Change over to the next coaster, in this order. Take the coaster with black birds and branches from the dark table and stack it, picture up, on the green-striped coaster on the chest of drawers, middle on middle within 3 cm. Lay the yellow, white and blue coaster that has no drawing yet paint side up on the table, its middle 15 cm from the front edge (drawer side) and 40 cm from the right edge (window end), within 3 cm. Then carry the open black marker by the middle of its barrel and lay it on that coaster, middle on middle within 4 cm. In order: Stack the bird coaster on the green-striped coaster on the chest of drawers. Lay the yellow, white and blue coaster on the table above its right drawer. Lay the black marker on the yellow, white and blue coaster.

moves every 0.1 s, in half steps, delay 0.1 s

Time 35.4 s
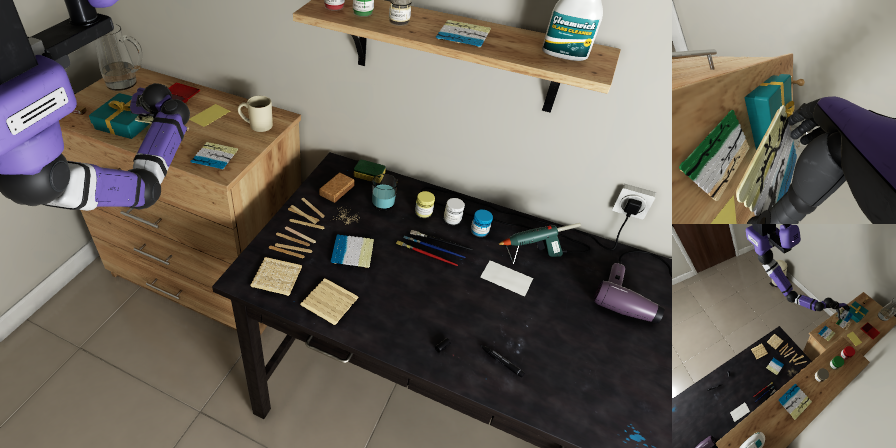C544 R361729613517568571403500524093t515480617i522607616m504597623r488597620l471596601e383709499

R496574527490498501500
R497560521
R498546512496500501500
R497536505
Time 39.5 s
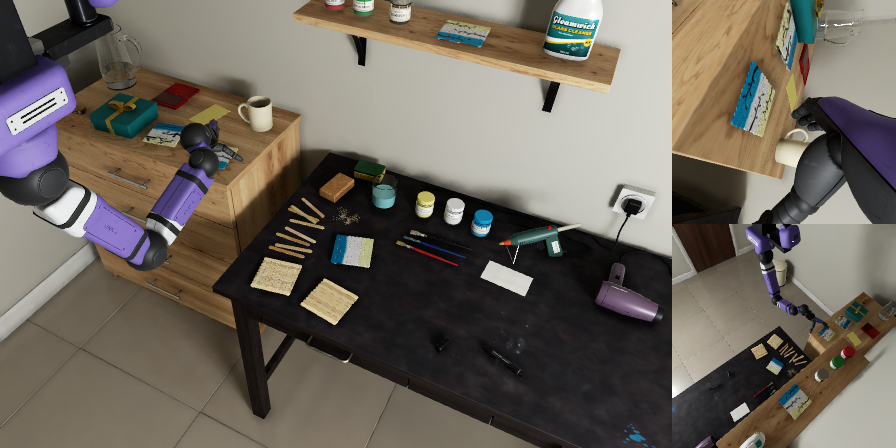C544 R424733575558568544437503578093t515475615i521618610m504620614r488620611l471615588e391728467

R590498442501528496500
R590498442501528496500
R593496444501528496500
R590496442500528498500
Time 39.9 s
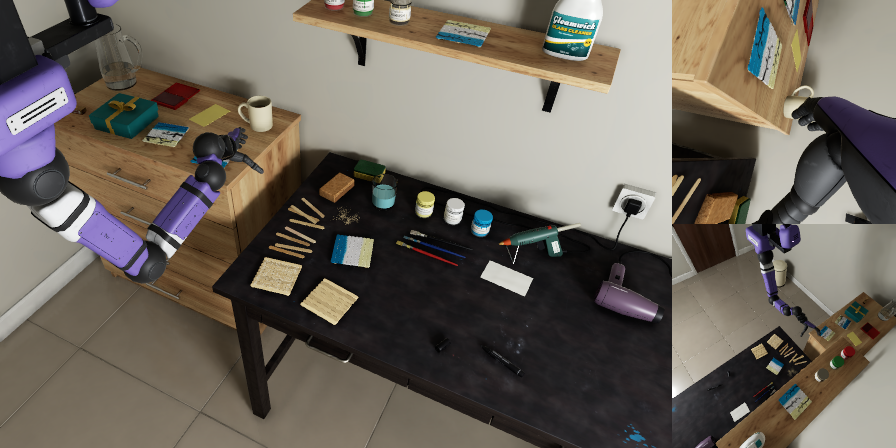C544 R443733563567566533454503589093t515475615i521618610m504620614r488620611l471615588e391731460

R590496442502528498500
R593496444501528496500
R592498442501528496500
R592496442501528496500
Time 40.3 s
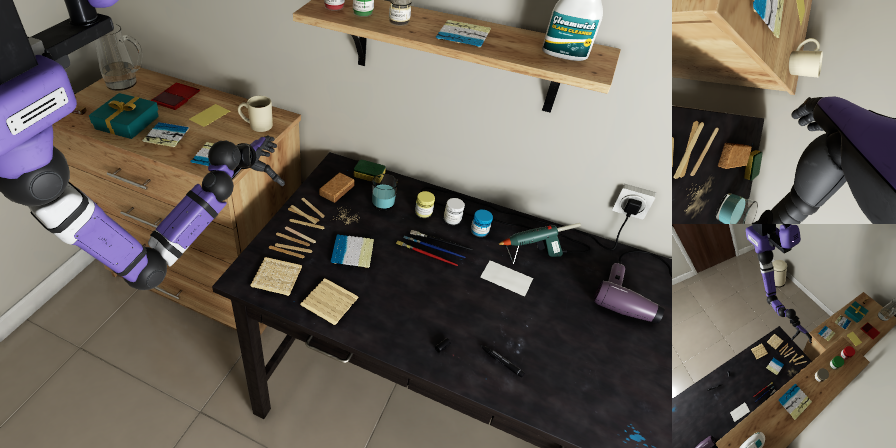C544 R462732551573565520472503596093t515475615i521618610m504620614r488620611l471615588e392732456

R592496442501528496500
R593498444501526496500
R593496444501526496500
R595496443502528498500
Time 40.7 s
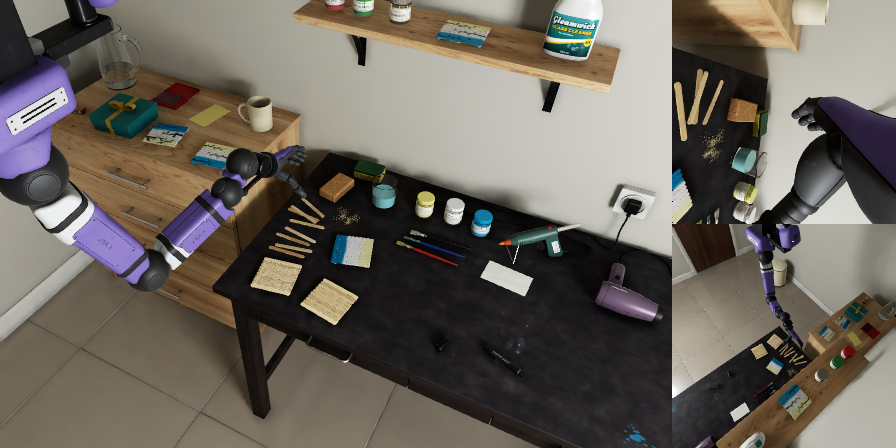C544 R481732538577563506491502600093t515475615i521618610m504620614r488620611l471615588e394732454

R591496444502528498500
R583496449501526496500
R572498455499522496500
R554498468500516498500
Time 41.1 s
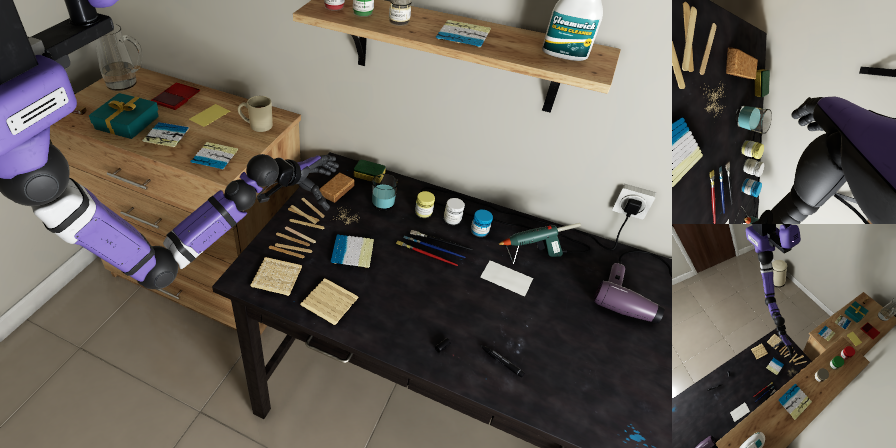C544 R499731526578562492509500600093t515475615i521618610m504620614r488620611l471615588e399730455

R537496478500512498500
R519498489
hold
hold
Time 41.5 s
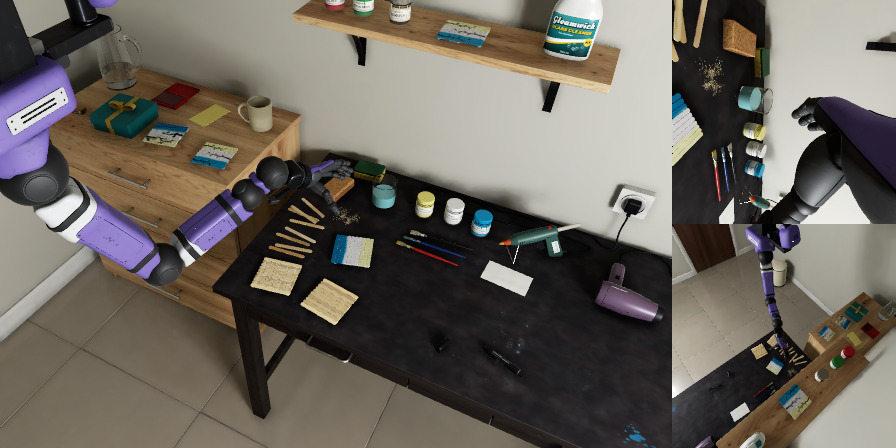C544 R506730522578561487516500599093t515475615i521618610m504620614r488620611l471615588e402729456

hold
R500518500
R500538500500500502500
R500560498501500504500
R500572500
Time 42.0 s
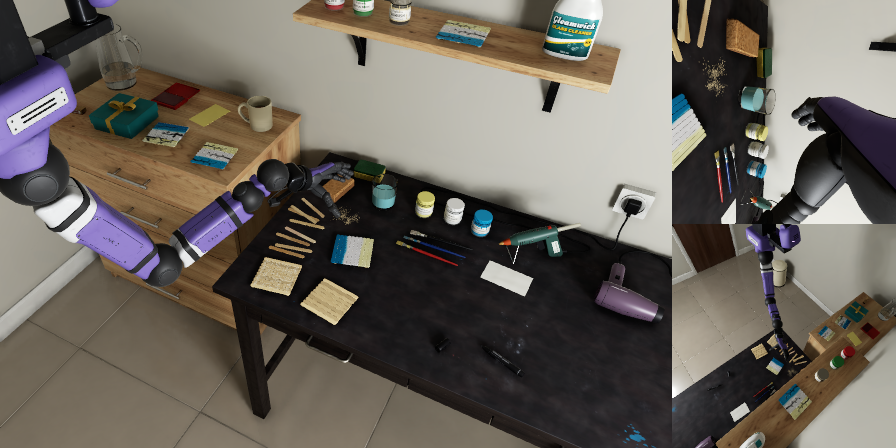C544 R506734522578562487516501599093t515475615i521618610m504620614r488620611l471615588e401729455

R500584500503500504500
R498592500
R500588500501500504500
R500582498501500504500
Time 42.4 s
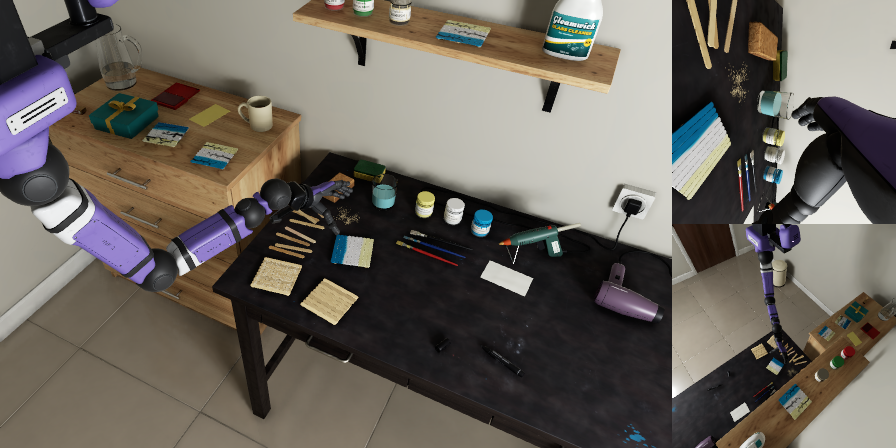C544 R506750523576564487516500599093t515475615i521618610m504620614r488620611l471615588e399731453

R500564498
R500548498500500502500
R500526500
hold
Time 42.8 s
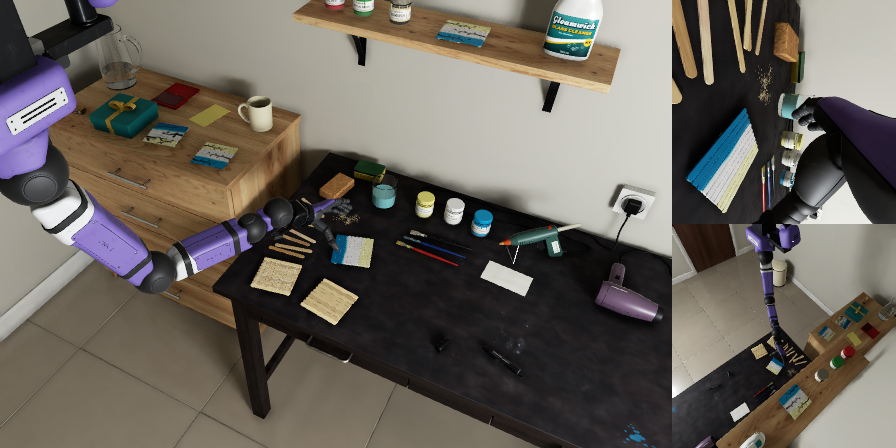C544 R506765522575565487517500599093t515475615i521618610m504620614r488620611l471615588e398731452

hold
hold
R508516499
R516534498500498498500
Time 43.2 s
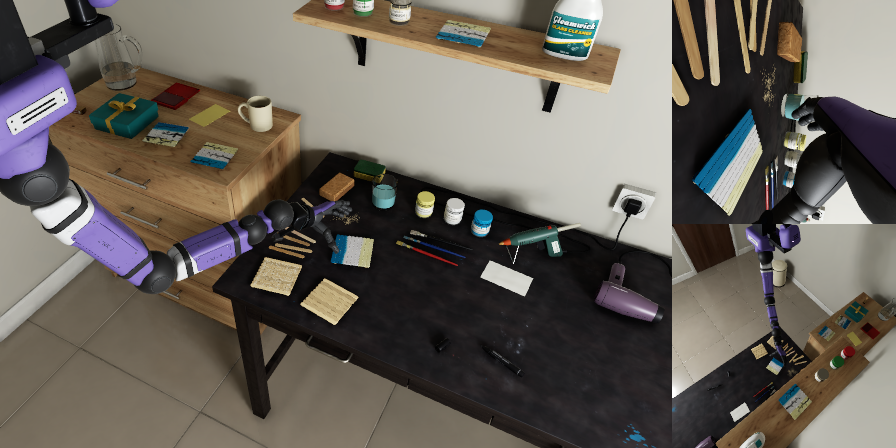C544 R506766522575565487517500599093t515475615i521618610m504620614r488620611l471615588e398731452

R523548494
R523552494
R518546497500500498500
R512538498
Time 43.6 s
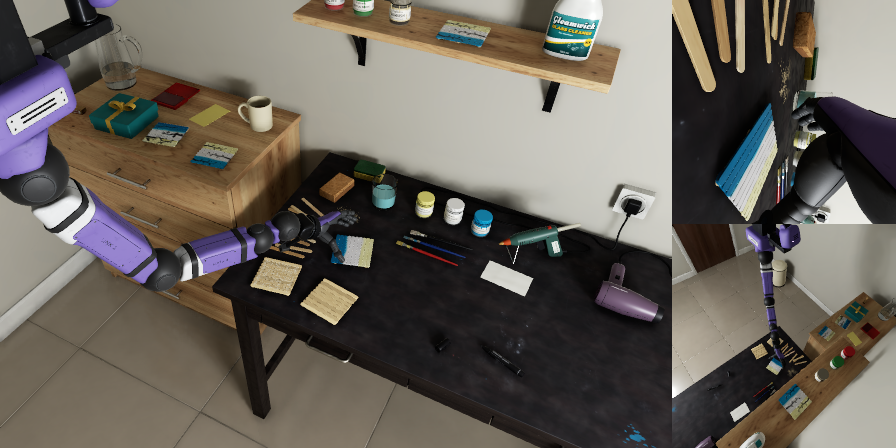C544 R510775521575565488516500599093t515475615i521618610m504620614r488620611l471615588e401730453

R504534497
R502530498
R500518500
hold
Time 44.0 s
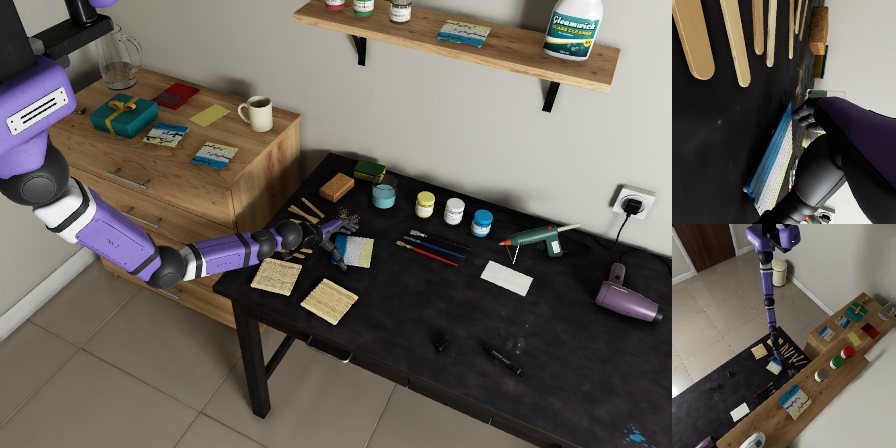C544 R511782521576564488516500599093t515475615i521618610m504620614r488620611l471615588e403729454

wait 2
Rt500506502i500496503m500495504r500494504l500498502
hold
Rm500495504r500494504l500498502
Rt500504502i500496503m500494504r500495503l500497503
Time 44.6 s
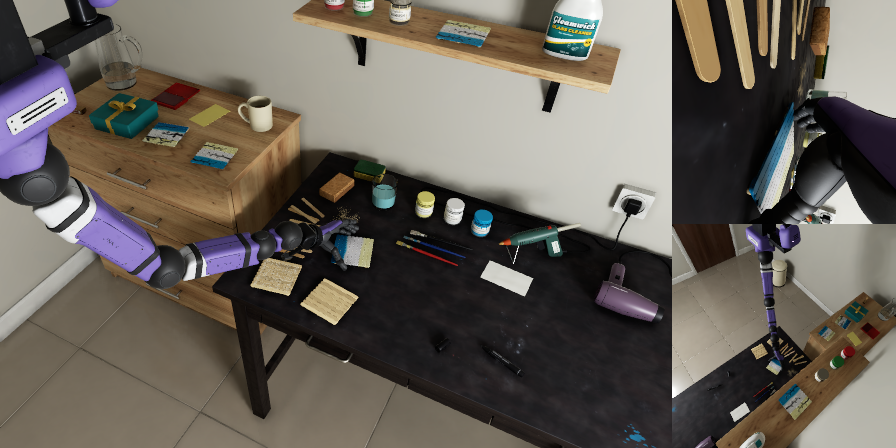C544 R511782521576564488516500599093t515479616i521615612m504616616r488616613l471613589e403729454

Ri500496503m500494503r500495503l500497503
Ri500496503m500494503r500495503l500496504
Rt500502501i501494503m500494503r500495503l500495504
Rt500502501i501496502m500495503r500495502
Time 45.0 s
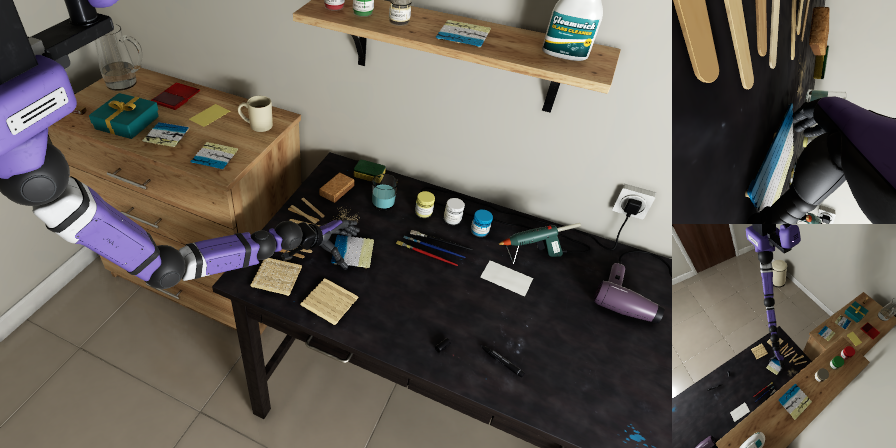C544 R511782521576564488516500599093t515482618i520612614m504610620r488610617l471610593e403729454

Ri501499501m500495502r500495502l500494504
Rt500498498m500495500r499495501l501492505
Rt500502500i501497501m500499500l501494504
Rt500505501i501495501
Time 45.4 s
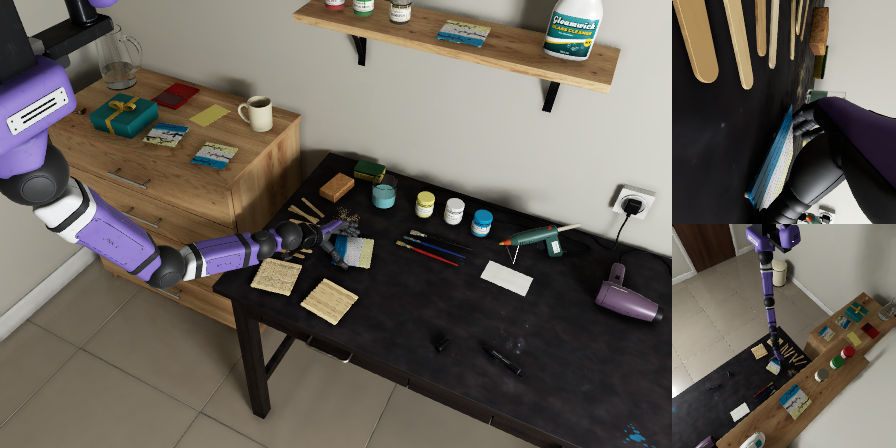C544 R511782521576564488516500599093t515482618i520611615m504605623r488604620l471603598e403729454

Rm500500501
Ri501496502m500498501
Rt501503501
hold
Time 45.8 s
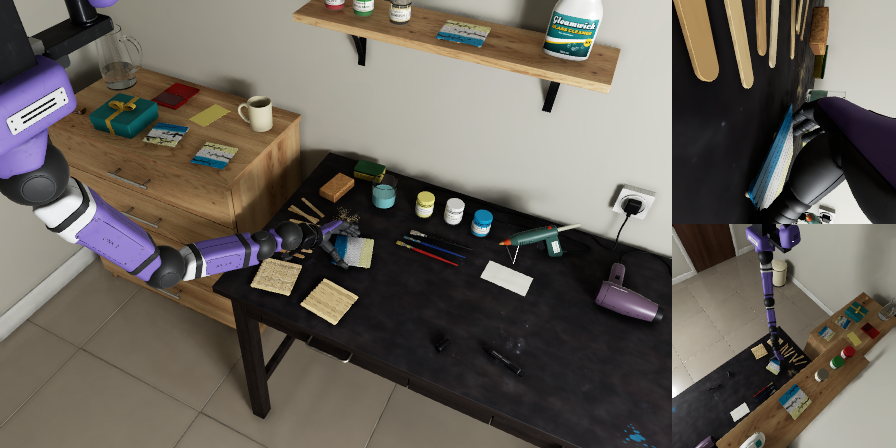C544 R511782521576564488516500599093t514484619i521610615m503605623r487602620l472599600e403729454

hold
Rt500501500i500498501m500499500
Rt499500500i500500499m500501500
Rt497499499i500502499m500502499r500502500l500501499
Rt500497499i500503498m500504498l500502499
Rt501496498i500504497m500505497r500505499l500504498
Rt501493498i501507495m501513492r500512494l500509493
Rt500494498i501508494m501511493r500517490l499513490
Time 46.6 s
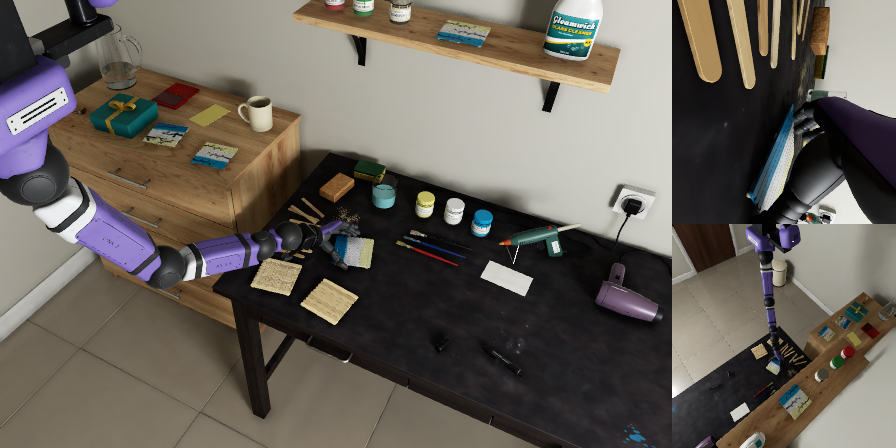C544 R511782521576564488516500599093t514481617i520614613m503608621r487605619l472602598e403729454

Rt500495498i501505496m501509494r500512492l499511491
Rt501498498i501500499
Rt501499499i500498501
hold
Ri500499501r501501500
